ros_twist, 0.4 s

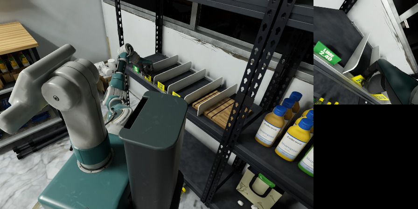R 224 -800 709, -28 7 -96, -57 -81 11, 0, tips 15 40 124, 24 52 126, 6 54 125, -10 43 56, -22 42 51. Base. Camera -159 205 1360, 23 -73 -64, -95 -32 1

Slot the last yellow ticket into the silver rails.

twist: {linear: {x: 0.000, y: -0.001, z: -0.001}, angular: {x: 0.00, y: 0.00, z: 0.00}}
gripper: {position: 0.004}
thumb: {thumb_x: -0.002, thumb_y: -0.026, thumb_z: 0.007}
index: {index_x: 0.003, index_y: 0.018, index_z: 0.004}
middle: {middle_x: 0.001, middle_y: 0.019, middle_z: 0.006}
ring: {ring_x: 0.000, ring_y: 0.000, ring_z: 0.000}
little: {little_x: 0.000, little_y: 0.000, little_z: 0.000}
cmd_vel: {linear: {x: 0.000, y: 0.000}, angular: {z: 0.000}}
